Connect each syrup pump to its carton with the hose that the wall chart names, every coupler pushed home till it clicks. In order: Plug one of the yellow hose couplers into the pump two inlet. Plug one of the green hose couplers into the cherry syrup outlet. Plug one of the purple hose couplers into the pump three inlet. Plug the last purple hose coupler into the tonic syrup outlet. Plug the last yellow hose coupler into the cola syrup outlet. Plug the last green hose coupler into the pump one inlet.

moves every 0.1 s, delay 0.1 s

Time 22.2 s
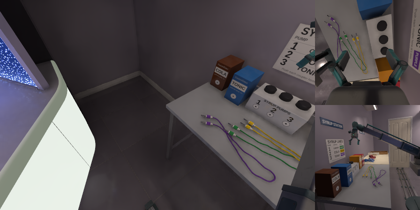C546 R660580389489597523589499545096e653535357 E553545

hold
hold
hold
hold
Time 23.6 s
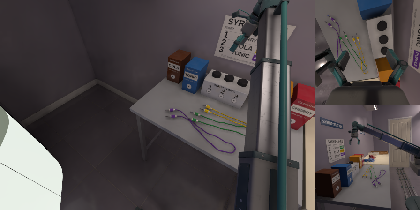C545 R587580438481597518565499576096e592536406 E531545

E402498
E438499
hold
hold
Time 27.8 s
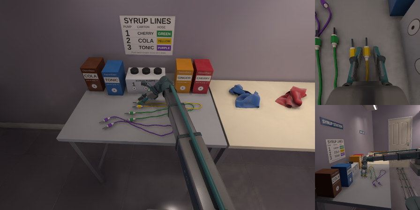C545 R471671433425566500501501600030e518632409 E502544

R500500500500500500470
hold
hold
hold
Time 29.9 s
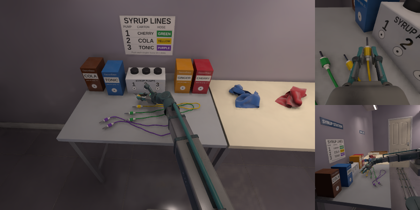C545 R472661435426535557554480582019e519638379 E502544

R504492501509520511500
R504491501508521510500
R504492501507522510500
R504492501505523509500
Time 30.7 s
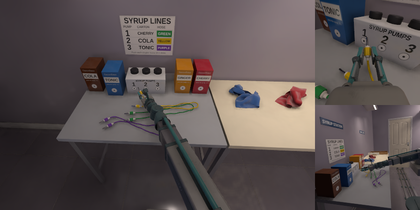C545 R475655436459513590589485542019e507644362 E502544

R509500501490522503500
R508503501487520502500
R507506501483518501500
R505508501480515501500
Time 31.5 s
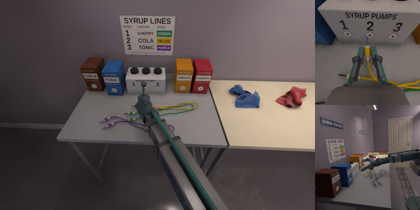C545 R480659437496546589600497506019e493632363 E502544

R501506505481507502500
R501503505486505501500
R500501505490503501500
R500500505
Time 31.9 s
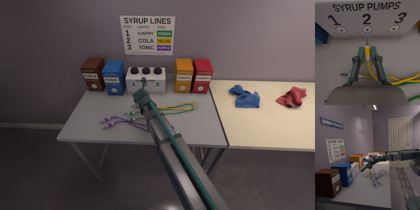C545 R480660438501563578600500499019e489625371 E502544

R500500504
hold
hold
R500500500500501500500
hold
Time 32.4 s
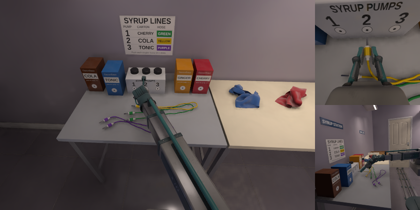C545 R480661440501566575600500498019e489624374 E502544

hold
hold
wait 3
R500499507
R501499513
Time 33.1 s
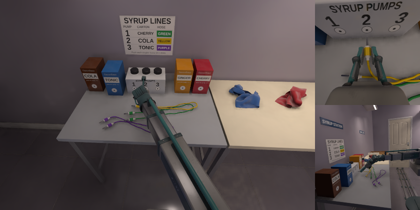C545 R480661440502566575600500497019e489624374 E502544

R501500517
R501500517
R500500515
R500500514
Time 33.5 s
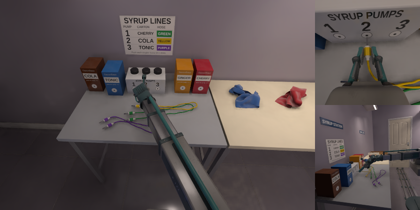C545 R480660444502566575600500497019e489623378 E502544

R500500514
R500499515
R500500515
R500500515
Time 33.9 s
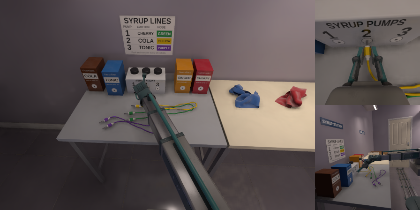C545 R480660449502566575600500497019e489623383 E502544

R500500515
R500501515
R500501515
R500501512
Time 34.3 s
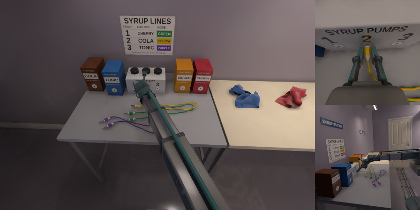C544 R480660452502567575600500497019e488623387 E502544

hold
R500501506
R500500502
R500500497
R500499496
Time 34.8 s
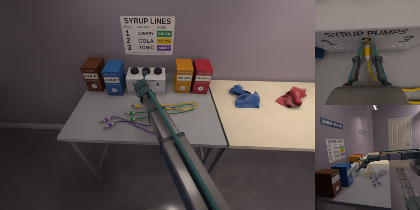C544 R480661454502566575600500497019e488623388 E502544

hold
hold
R501499497500500500515
R500499498500500500511
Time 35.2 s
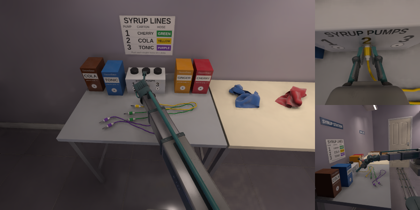C545 R480661453502566575600500497019e488623387 E502544

R500498498
R500497498
R500491494502500500500
R500484488505499499500
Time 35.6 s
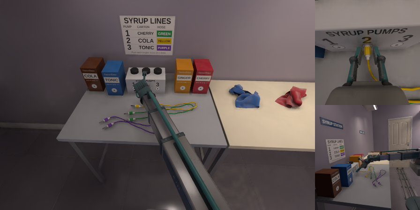C545 R480660453502566576600500497031e488623387 E502544

R500480485512497499500
R500480485517495498500
R499482486522493498500
R499484487523492498500
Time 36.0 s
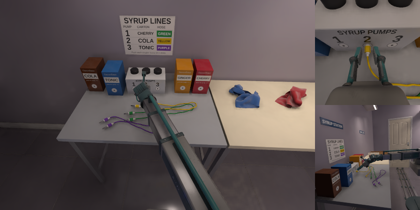C545 R480654448500555584600499501030e490622379 E502544

R499486486523491498500
R499488485523490498500
R499490483522488498500
R498491482520485498500
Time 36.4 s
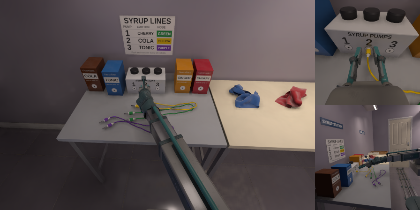C545 R480649444492530595599495510030e494629368 E502544

R498493481517482498500
R497495480514480497500
R498497480511478496500
R497498480510477495500
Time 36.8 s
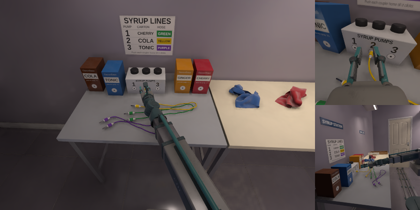C545 R479646437473512595595488529030e502636360 E502544

R498499481507477494500
R497500481503477494500
R497502481499477492500
R498504481496477490500
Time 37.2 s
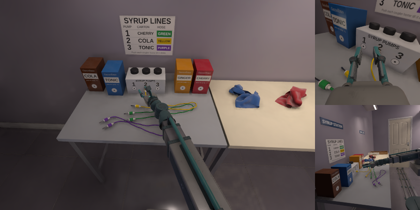C545 R478646431449508586583479551031e512639358 E502544

R498505482493478489500
R498507482492479488500
R498508483491480488500
R498508483490481487500
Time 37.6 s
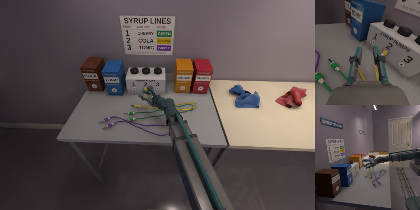C545 R477647425433519571567475570030e521634360 E502544

R498509483490481487500
R497509484490481487500
R496510484490481487500
R496510485489481488500
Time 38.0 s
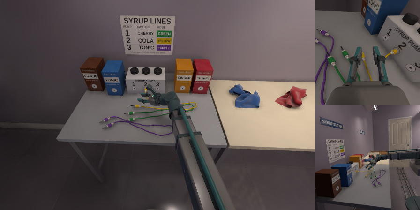C545 R476651419422539549543476587030e524628365 E502544

R496511485489480488500
R496512486489480489500
R494513487489480489500
R493514488488481489500
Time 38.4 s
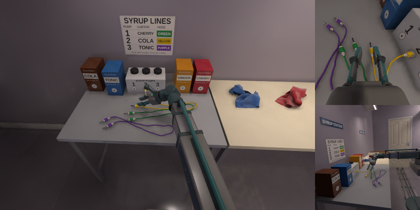C545 R475654414420553529522482596030e524624373 E502544

R492514490488481490500
R493514492489482491500
R494511494491485494500
R495509496493490496500
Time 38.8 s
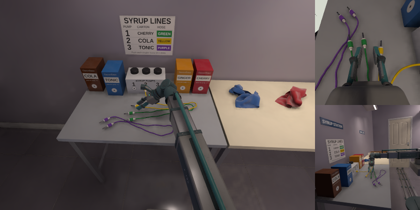C545 R473658411423564503499494600030e520622384 E502544

R496505498496494498500
hold
hold
hold
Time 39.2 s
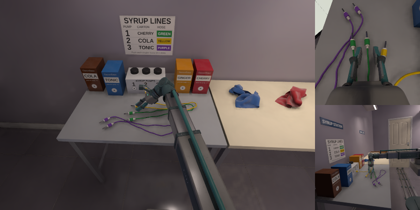C545 R471661410426567492489500599031e518623389 E502544

R493502499500499499500
R485505497500498499500
R477508496500497499500
R474510495500497500500
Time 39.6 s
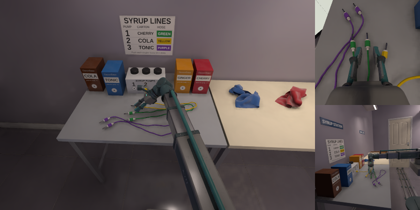C545 R468662409427567491488500599030e516623390 E502544

R476513495500497500500
R481517496
R489518498
R495518499500499500500
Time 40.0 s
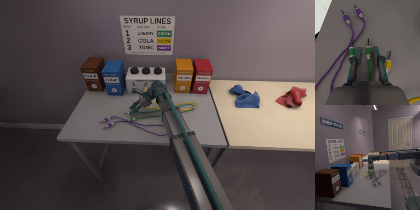C545 R461666408427567489485500599030e509627390 E502544

R499513500
R500509500
hold
R500502500
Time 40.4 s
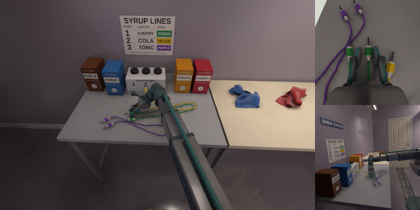C545 R460671407427567488484500599031e508631390 E502544

hold
R500500500500500500470
hold
hold
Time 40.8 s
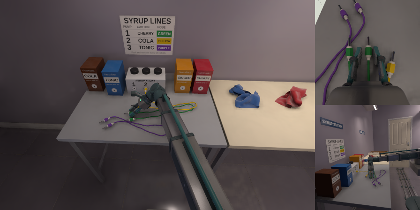C545 R460671407427567488484500599027e507632390 E502544

hold
hold
hold
hold
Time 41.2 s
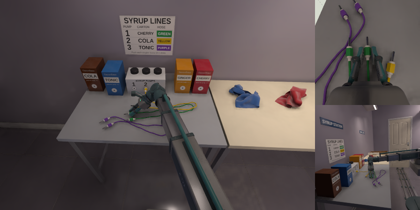C545 R460671407427567488484500599019e508632390 E502544

hold
R502486500500503500500
R506472501500506500500
R519458502499512500500
R533453504499517501500
R547456506499521501500
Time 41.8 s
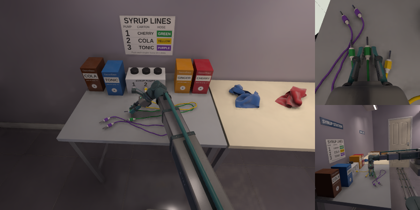C545 R462664408427568493490500600019e510625388 E502544

R556462506499523501500
R560470507499525501500
R561478507499525501500
R561484508499525501500
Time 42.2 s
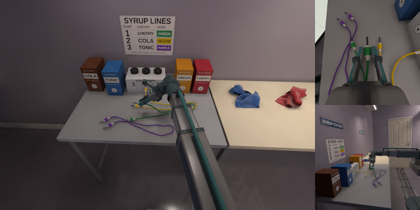C545 R479650410426567511516502599019e525614379 E502544

R560488508499525501500
R560491509500525501500
R559494508500525500500
R559498508499525500500
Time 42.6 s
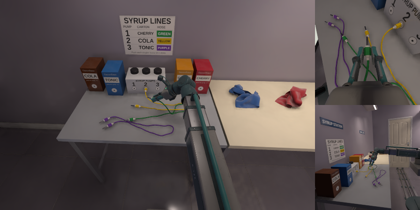C545 R500645412431566531544504590019e539611370 E502544

R558500509499525500500
R558503509499525501500
R558504510499525501500
R559507510499525500500
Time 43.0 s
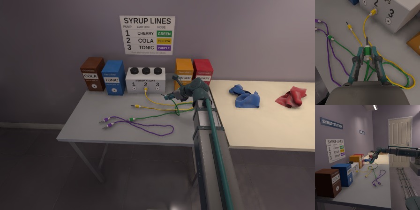C545 R520645415443566549568505573019e551610363 E502544

R558508511499525500500
R559511512499525500500
R559513513499525500500
R560516514499525500500
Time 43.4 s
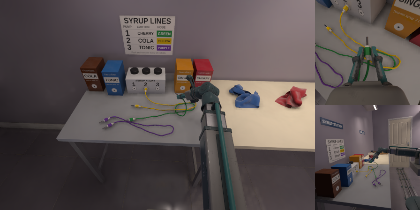C545 R537647418456566561584506554019e560612358 E502544

R561517516499525500500
R562520520499525500500
R561522525499524501500
R555523532499523500500
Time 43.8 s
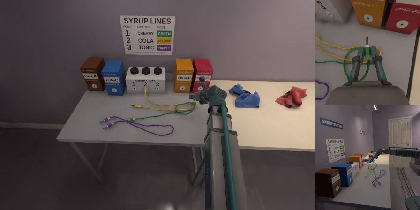C545 R560653424477567571597508524019e568617359 E502544

R547521537500521500500
R531515535500516500500
R517508529500510500500
R506503518
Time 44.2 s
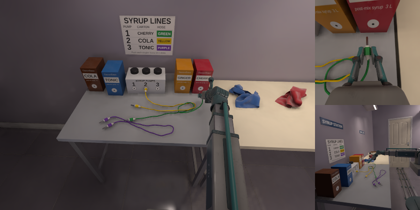C545 R577660434494567574600509500019e574622368 E502544

R501501510
hold
R500500501
hold
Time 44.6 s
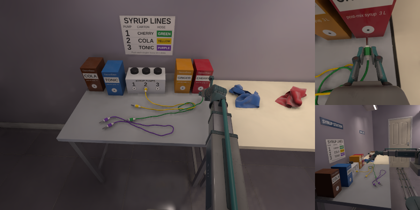C545 R578661439497567574600509496019e574623373 E502544

hold
hold
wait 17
R501500506500502500500
R502500511500503500500
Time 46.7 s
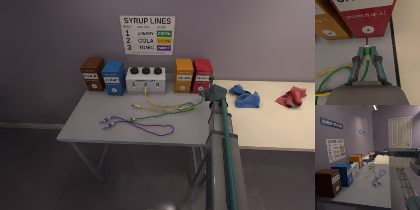C545 R578661439497567574600509496019e574623373 E502544

R503500515
R502500515
R501500514
R501500514
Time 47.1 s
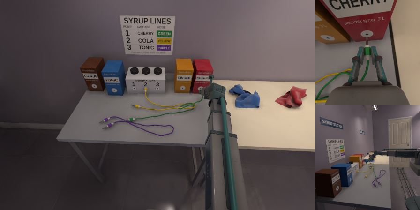C545 R579661443499567574599509493019e574623377 E502544

R501500514
R501500514
R501500515
R501500515
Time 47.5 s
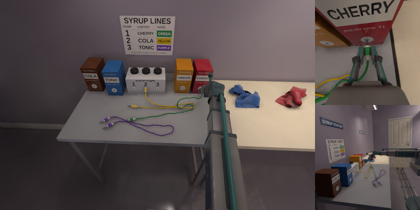C545 R580661448499567574599509494019e574623382 E502544

R501501515
R501501515
R501501515501501500500
hold
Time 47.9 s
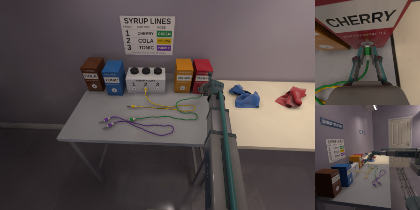C544 R580661451499568573599509494019e575623386 E502544

R501501508
R501501506
R500501501
R500500497
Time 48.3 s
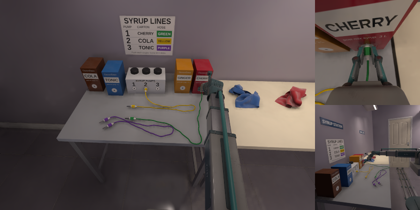C544 R580661453499568573599509493019e575623387 E502544

R500500496
hold
hold
R500499497499500500515
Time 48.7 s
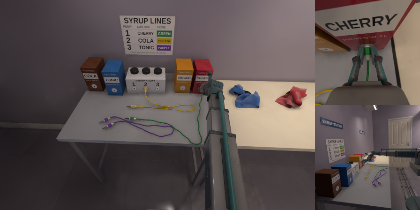C545 R580661452499567574599509493019e574623385 E502544

R500499497499500500511
hold
R500497497
R499488492500498500500
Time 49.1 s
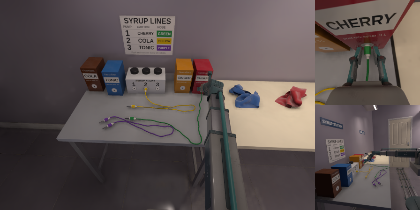C545 R580661452499567574599509493031e574623385 E502544

R496477484500496500500
R483468475501490500500
R468466470501484500500
R453470471501479500500
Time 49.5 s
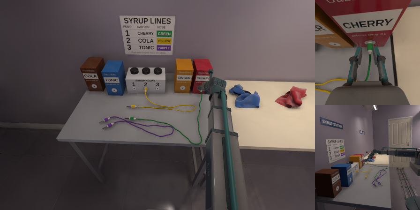C545 R577653446495567574600509499030e574618381 E502544

R444477474501476499500
R441484478501476499500
R440488480501475500500
R441492482501475500500
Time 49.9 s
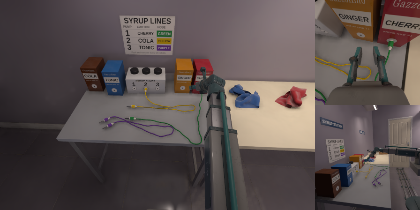C545 R561646438479567571597507522030e568611373 E502544

R442494483501475500500
R443496484501475500500
R444497485501476500500
R446498486501476500500
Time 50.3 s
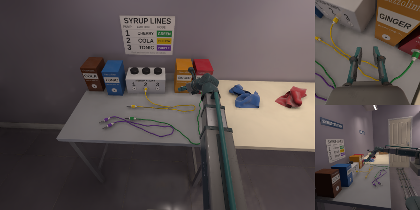C545 R539643432458566562585506552030e561609372 E502544

R447499486501475500500
R447500486501475501500
R448500486501475501500
R448501487501476500500
